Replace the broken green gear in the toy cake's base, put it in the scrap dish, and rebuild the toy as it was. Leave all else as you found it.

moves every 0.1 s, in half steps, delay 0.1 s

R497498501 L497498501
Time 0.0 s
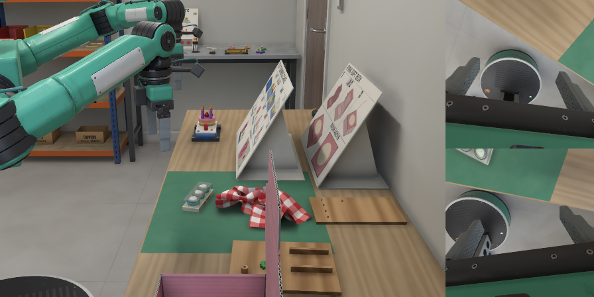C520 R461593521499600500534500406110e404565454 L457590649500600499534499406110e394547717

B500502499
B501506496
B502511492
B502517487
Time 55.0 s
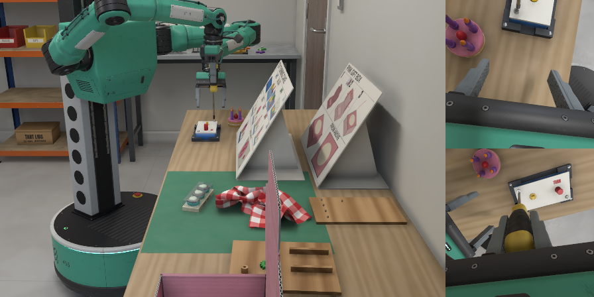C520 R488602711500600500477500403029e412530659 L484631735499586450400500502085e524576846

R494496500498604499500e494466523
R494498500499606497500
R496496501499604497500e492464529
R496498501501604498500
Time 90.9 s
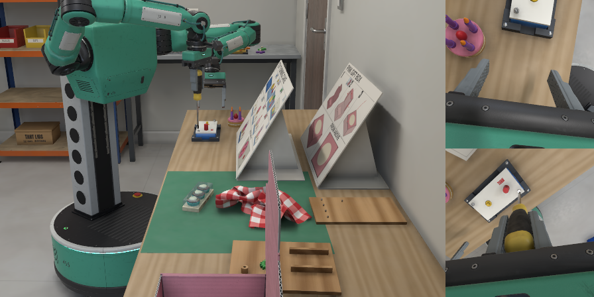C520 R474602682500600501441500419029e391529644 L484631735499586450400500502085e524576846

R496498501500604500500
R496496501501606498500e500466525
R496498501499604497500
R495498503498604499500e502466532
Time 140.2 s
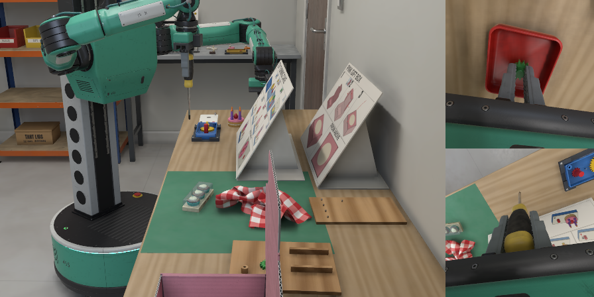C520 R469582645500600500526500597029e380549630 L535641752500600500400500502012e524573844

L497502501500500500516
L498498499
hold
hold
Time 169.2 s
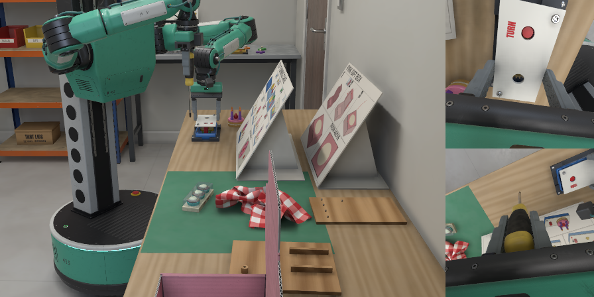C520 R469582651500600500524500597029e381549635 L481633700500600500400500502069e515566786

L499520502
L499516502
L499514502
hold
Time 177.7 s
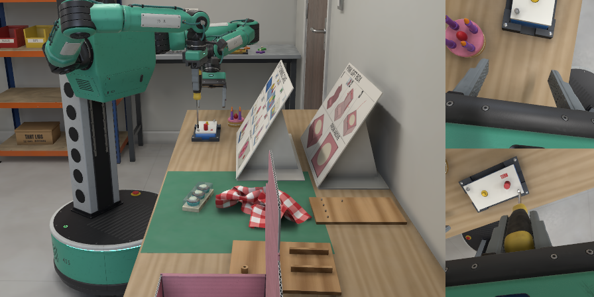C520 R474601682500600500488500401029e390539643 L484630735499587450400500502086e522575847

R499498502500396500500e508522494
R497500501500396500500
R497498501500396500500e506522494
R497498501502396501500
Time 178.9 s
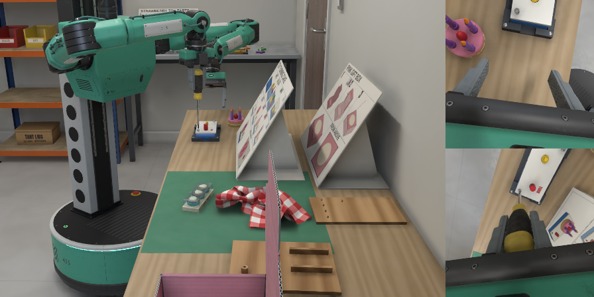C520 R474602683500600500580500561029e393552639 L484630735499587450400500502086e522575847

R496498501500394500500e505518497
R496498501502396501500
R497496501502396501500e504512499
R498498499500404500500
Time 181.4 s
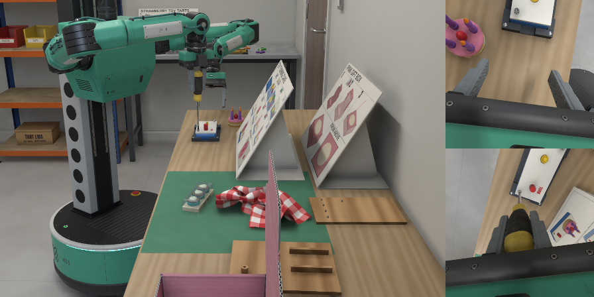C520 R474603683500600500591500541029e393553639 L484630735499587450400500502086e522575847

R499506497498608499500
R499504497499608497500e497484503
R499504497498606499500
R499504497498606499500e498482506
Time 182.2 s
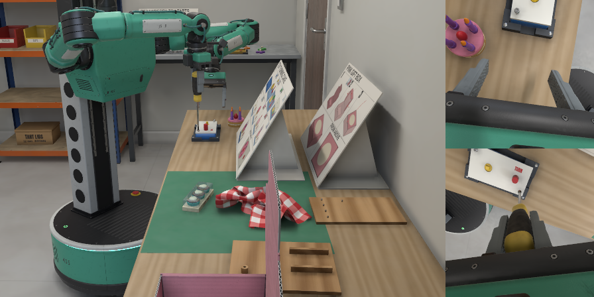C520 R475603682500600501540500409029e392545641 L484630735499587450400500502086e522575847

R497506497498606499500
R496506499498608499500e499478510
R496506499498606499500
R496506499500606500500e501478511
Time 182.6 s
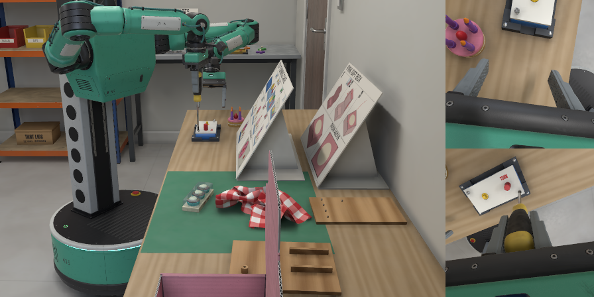C520 R474603682501600500464500407029e391540642 L484631735499587450400500502086e522575847

R494506498500606500500
R496506499498608499500e500476513
R496504501497600501500
R496496499499560502500
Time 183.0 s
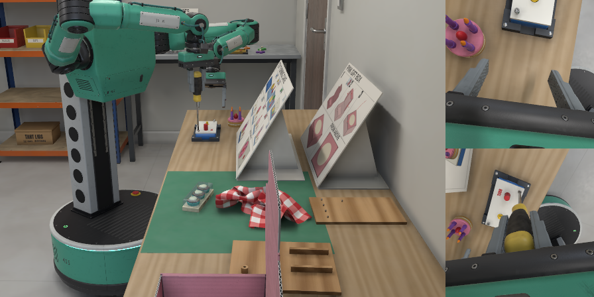C520 R474603682501600500409501459029e390535645 L484631735499587450400500502086e522575847

R496486499500510500500
R496486499500456500500e501504498
R498492499500416500500e506516494
R500496500500400500500e508526490
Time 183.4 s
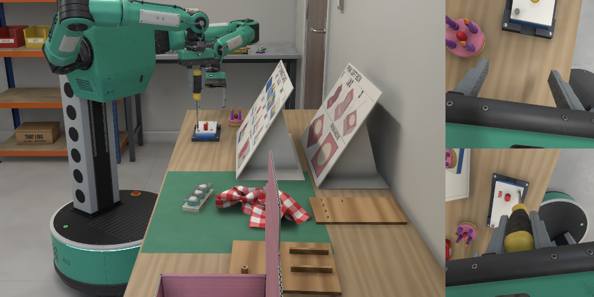C520 R474602682500600500412500453029e389533645 L484630735499587450400500502086e522575847

R500498500500396500500
R499498502500396500500e508528490
R499498502500396500500
R499498502499396502500e509526492
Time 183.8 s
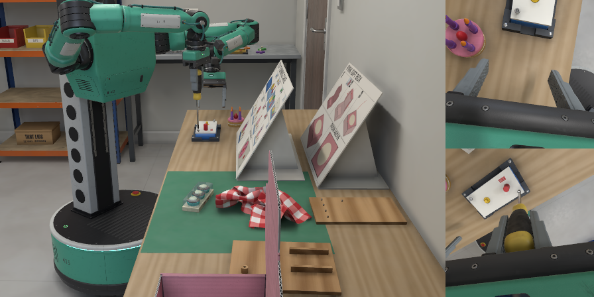C520 R474602682500600500469500405029e390539643 L484630735499587450400500502086e522575847

R497498501499396502500
R499498502502396501500e506522494
R499498502502396501500
R497498501500396500500e508522494
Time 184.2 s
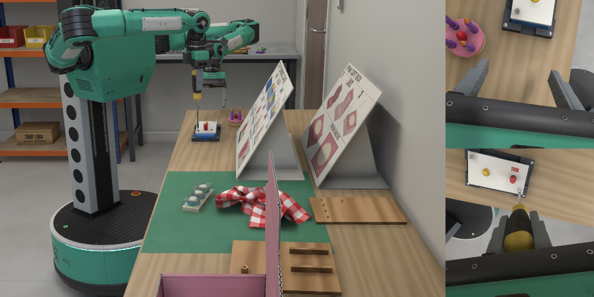C520 R475601682500600500545500411029e391544641 L484630735499587450400500502086e522575847

R497498501500396500500
R497498501500396500500e506520496
R497500503500396500500
R497498503500396500500e506522496
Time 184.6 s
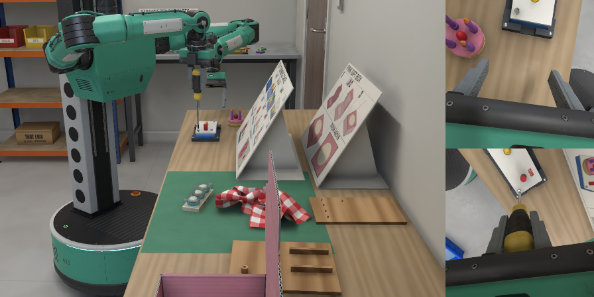C520 R474602682500600500595500468029e392548640 L484631735499587450400500502086e522575847

R497498501500396500500e507516498
R497498501500396500500
R497498503500396500500e507518498
R497498501502394501500
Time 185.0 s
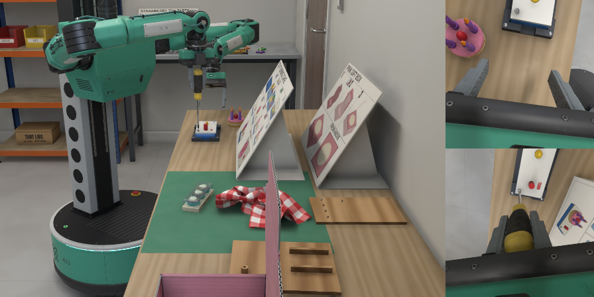C520 R474602683500600500590500544029e393552639 L484630735499587450400500502086e522575847

R496498501502396501500e505518497
R496500501500396500500
R496498501500394500500e506512500
R496498499500396500500
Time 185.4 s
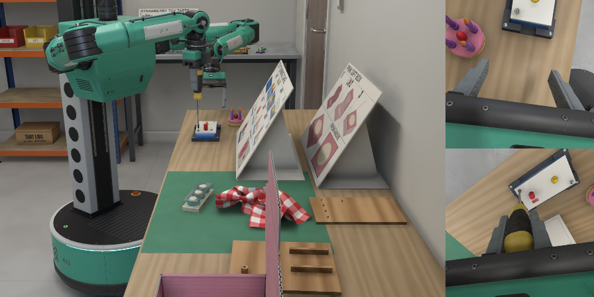C520 R474602683500600500533500594029e393556638 L484630735499587450400500502086e522575847

R496496499500402500500
R497498501500440500500
R497498501500476500500
hold
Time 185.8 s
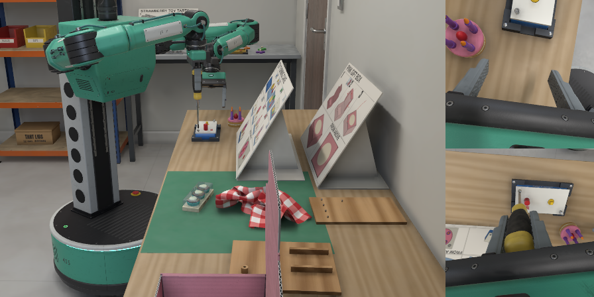C520 R474602683500600500478500597029e394559638 L484631735499587450400500502086e522575847

hold
R498508499
R498518499e502504501
hold
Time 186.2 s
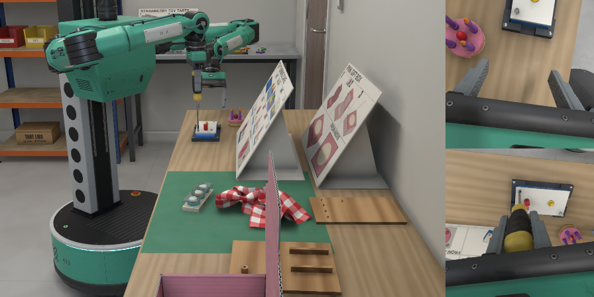C520 R474603683500600499477500597029e394559638 L484630735499587450400500502086e522575847

hold
hold
R498504499500544500500
R499504502500588500500
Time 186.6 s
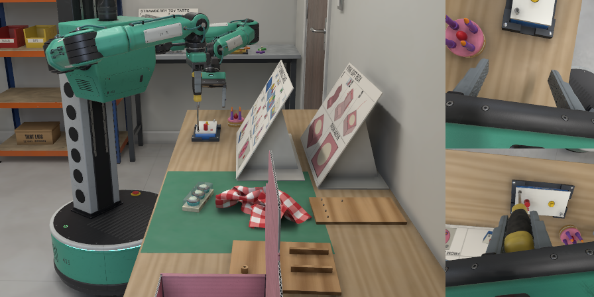C520 R474603683500600499480500598029e394559638 L484630735499587450400500502086e522575847

R499506502500604500500e499490502
R500506500501606498500
R500504500499606497500
R500504500498608499500e501484504
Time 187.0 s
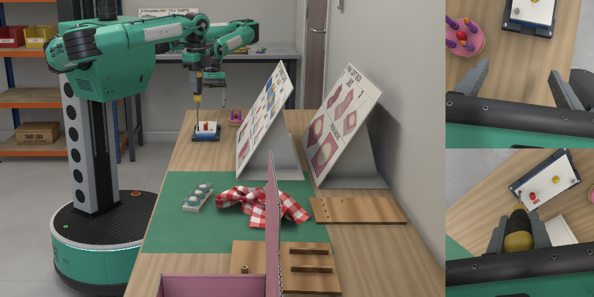C520 R474603683500600500553500585029e393557638 L484630735499587450400500502086e522575847

R500506500498608499500
R500506500498606499500
R501506498498606499500e499486504
R499506497498606499500
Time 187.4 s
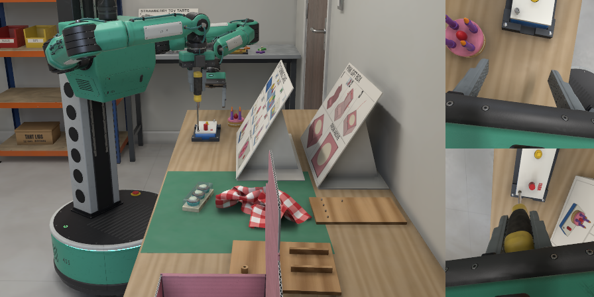C520 R474603683499600501599501513029e393553639 L484631735499587450400500502086e522575847

R499506497498608499500
R499506497498608499500e499484504
R499506497498608499500
R499506497498608499500e498480506
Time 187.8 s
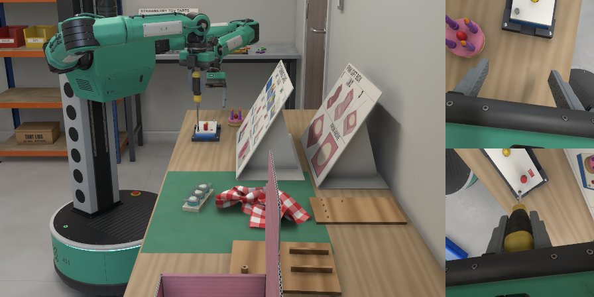C520 R474603682500600501584501446029e392550639 L484630735499587450400500502086e522575847

R497506497498606499500
R497506497498606499500
R497506497497606501500e499480508
R497506497497608501500
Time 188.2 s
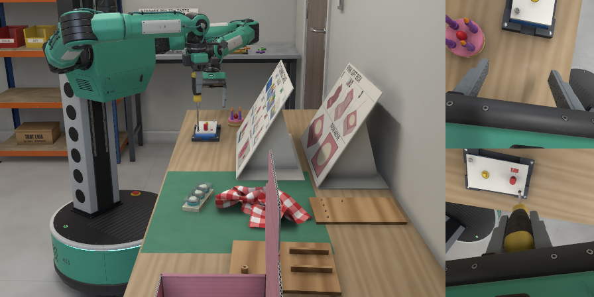C520 R474603682501600501522501402029e391546640 L484630735499587450400500502086e522575847

R496506499497608501500
R496506499497606501500e503476511
R494506498497608501500
R494506498498606499500
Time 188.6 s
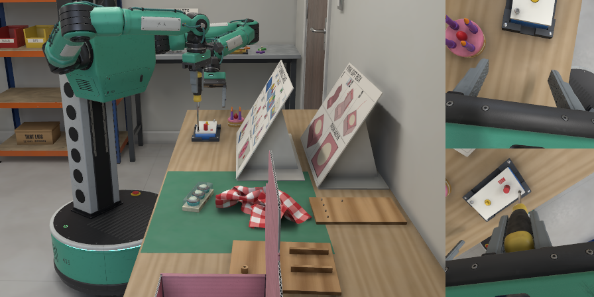C520 R474603682500600501447501415029e390541642 L484630735499587450400500502086e522575847

R494506498498606499500e500476513
R496504499499600502500
R496496501497562501500
R496486501497510501500
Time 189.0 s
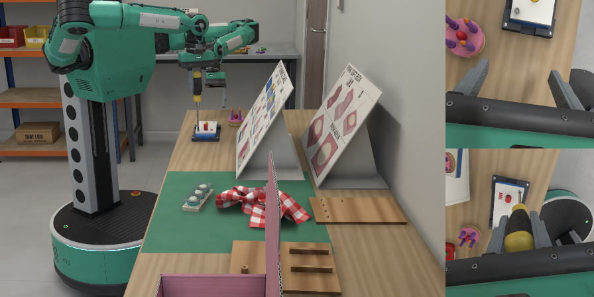C520 R474603682500600500403501474029e390535645 L484631735499587450400500502086e522575847

R496486499500456500500
R498490499500418500500e506518494
R500498500500400500500e509522492
R501498503499396502500
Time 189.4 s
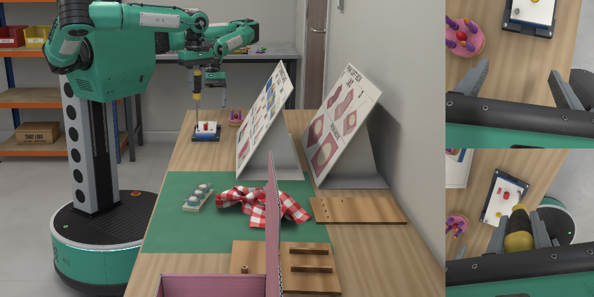C520 R474602682501600500422500437029e389537644 L484630735499587450400500502086e522575847

R499498502499396502500e509528490
R498498499502394501500
R497498501502394501500e503526491
R499500502500396500500
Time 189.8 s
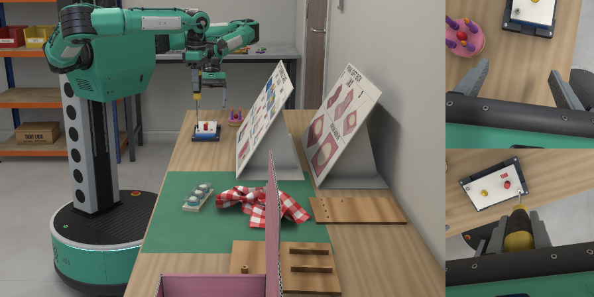C520 R474602682500600500499500400029e391544641 L484631735499587450400500502086e522575847

R499498502500396500500e508520496
R499498502500396500500
R497498501500396500500e506520496
R497500503500396500500
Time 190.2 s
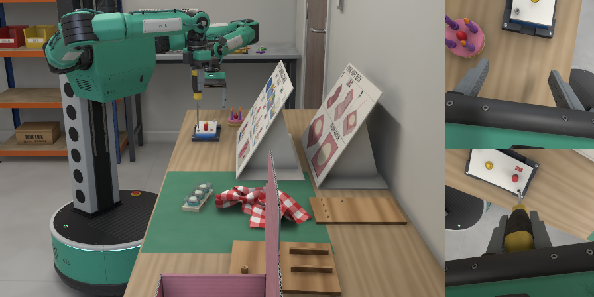C520 R474602682500600500562500421029e392547640 L484630735499587450400500502086e522575847

R497498503500396500500e508520496
R497498501500396500500
R497498501500396500500e505516497
R497498503500396500500
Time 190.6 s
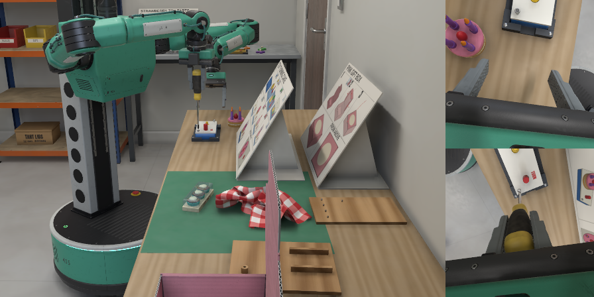C520 R474602682500600500599500487029e392551639 L484630735499587450400500502086e522575847

R497498503500396500500
R496498501500396500500e505518497
R496498501499394502500
R496496501500394500500e506512500
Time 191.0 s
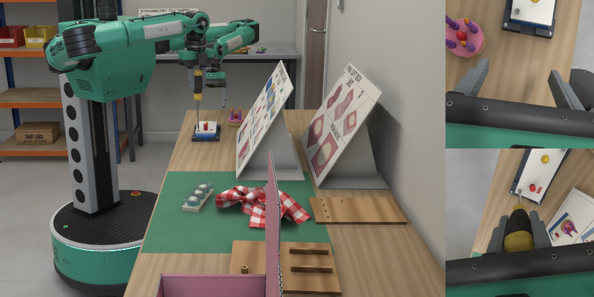C520 R474602683500600500580500560029e393555638 L484631735499587450400500502086e522575847

R497498501502396501500
R496498499502396501500
R496500499500394500500e506514500
R498498499500402500500
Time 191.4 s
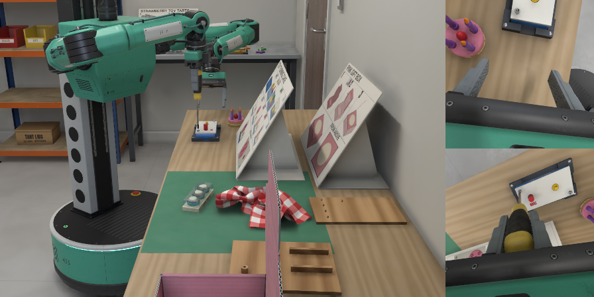C520 R474602682500600500514500599029e394558638 L484630735499587450400500502086e522575847

R497498501500440500500
R497498501500478500500
R498498499500496500500
hold
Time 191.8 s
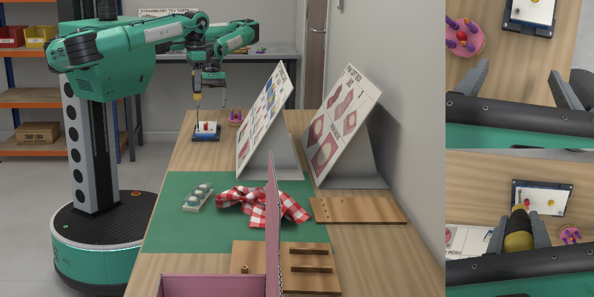C520 R474602682500600500477500597029e394560638 L484631735499587450400500502086e522575847

hold
R497508501
R497516501
R497512501
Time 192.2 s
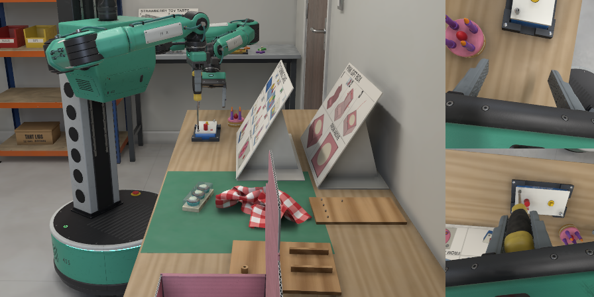C520 R474603683500600500477500597029e394560638 L484630735499587450400500502086e522575847

hold
hold
hold
R498504499500544500500e498498499
R499504502500586500500
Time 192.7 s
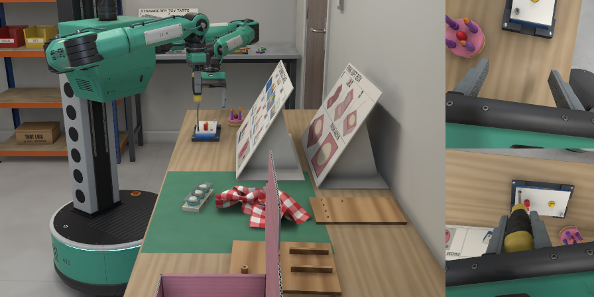C520 R474604683500600499477500597029e394561637 L484630735499587450400500502086e522575847

R499504502500606500500e499488502
R499506502500606500500
R500506500501608498500e497490501
R500504500498606499500
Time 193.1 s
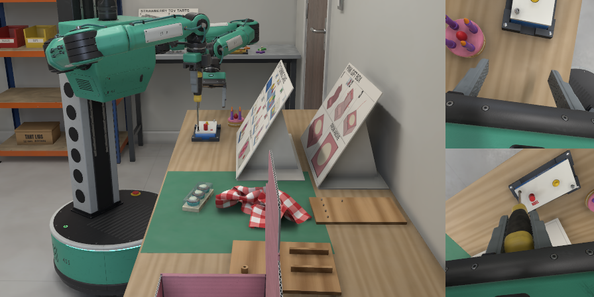C520 R474604683500600500545500589029e394558638 L484630735499587450400500502086e522575847

R500506500498606499500e501486504
R500506500498608499500
R498506499499608497500
R499506497498606499500e499484504
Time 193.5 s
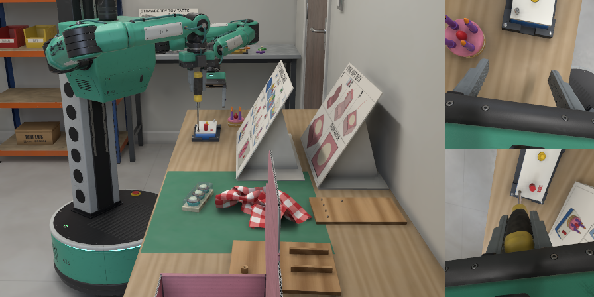C520 R474604683500600500595500531029e393555639 L484630735499587450400500502086e522575847

R499506497500608500500
R499506497498608499500
R499506497498606499500e499486504
R499506497498608499500
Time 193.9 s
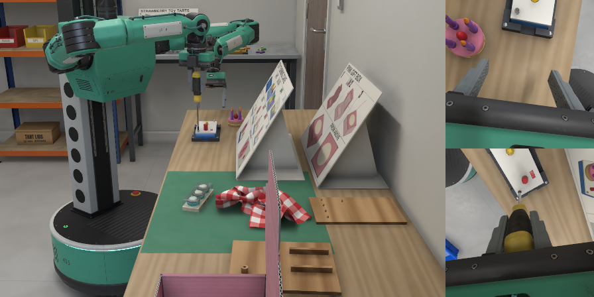C520 R474604683500600501589500455029e392552639 L484630735499587450400500502086e522575847

R499506497498608499500e500480506
R499506497498606499500
R497506497498608499500
R497506497498606499500e497480508
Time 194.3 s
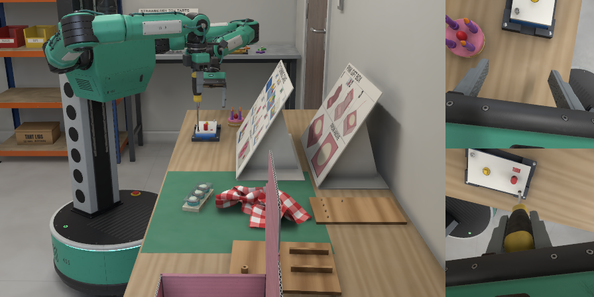C520 R474604682500600501522501402029e391547640 L484630735499587450400500502086e522575847

R497506497498606499500
R496506499497608501500
R496506499498606499500e499478508
R494506498500606500500
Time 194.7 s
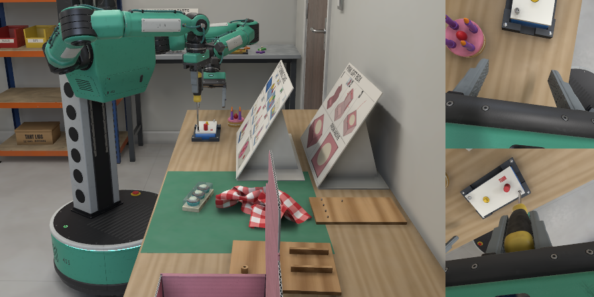C520 R474604682500600500455500411029e391543641 L484630735499587450400500502086e522575847

R494506498500608500500e499476510
R496504501497598501500
R496496501497560501500
R496486499500512500500
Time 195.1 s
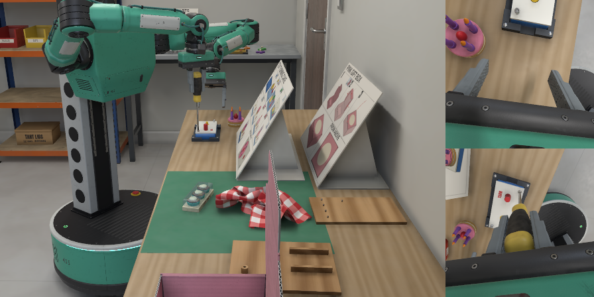C520 R474604682501600500406501466029e390538643 L484630735499587450400500502086e522575847

R496486499500458500500
R498490499500416500500e506518494
R499498502499398502500e508522494
R500498500499398502500
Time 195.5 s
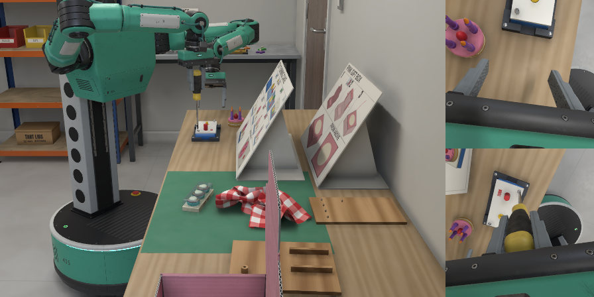C520 R474602682501600500417500445029e390539643 L484630735499587450400500502086e522575847

R499498502500396500500e507526492
R499498502502396501500
R499498502502396501500e508524494
R499500502500394500500
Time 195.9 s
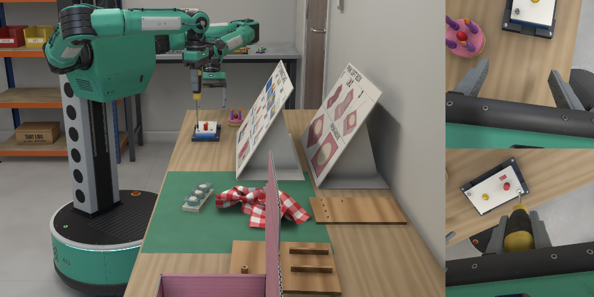C520 R474602682500600500478500402029e391544641 L484630735499587450400500502086e522575847

R499498502500394500500e506518496
R497498501500396500500
R497498503500396500500
R497500503500396500500e508522496
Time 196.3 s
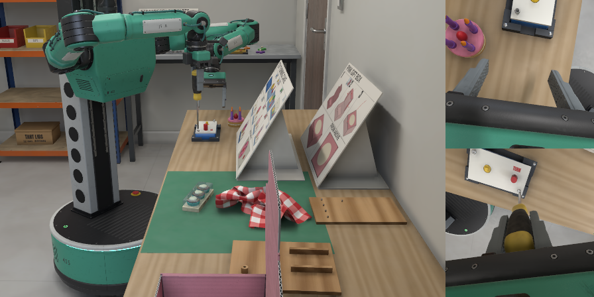C520 R474602682500600500553500415029e392548640 L484630735499587450400500502086e522575847

R497498501500396500500
R497496501500394500500e507516498
R497498501500394500500
R497498503500396500500e505518497
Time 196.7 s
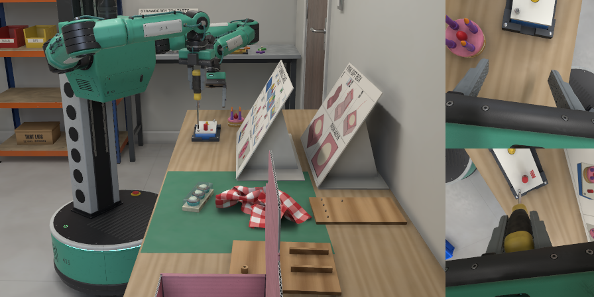C520 R474602682500600500598500478029e393552639 L484630735499587450400500502086e522575847

R497500503500396500500
R496498501500396500500e505518497
R496498501500396500500
R496498501500396500500e504514499
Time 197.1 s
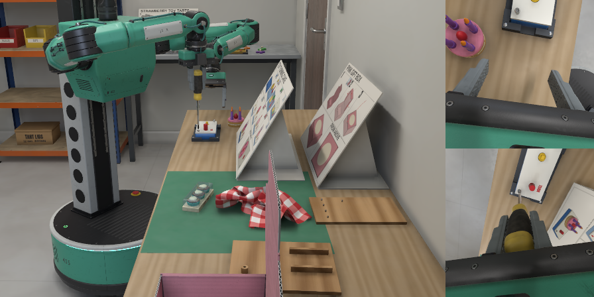C520 R474602683500600500585500552029e393556638 L484630735499587450400500502086e522575847

R496498499499394502500
R498496499500396500500e504512499
R497498501502394501500
R496498501502402501500
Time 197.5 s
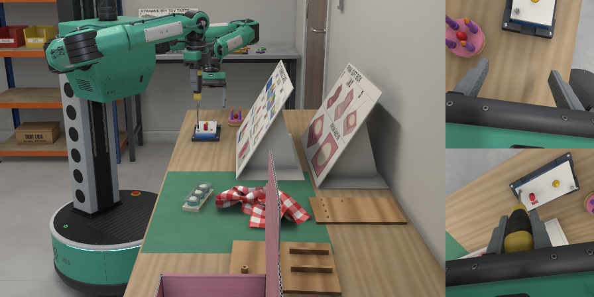C520 R474602683500600500514500599029e394560638 L484630735499587450400500502086e522575847

R496500499500438500500e501510498
R498498499500478500500
hold
hold
